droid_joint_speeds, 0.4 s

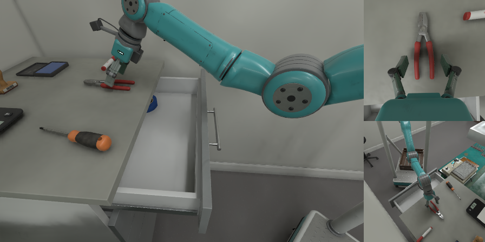R joints -19 51 62 12 -83 -20, 1106 326 930, 39 35 -85, 66 -75 0, 76. Camera 566 496 1189, 58 -49 -66, -65 -76 0

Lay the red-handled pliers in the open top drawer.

[-0.01, 0.00, -0.08, 0.00, 0.08, -0.01, 0.21]
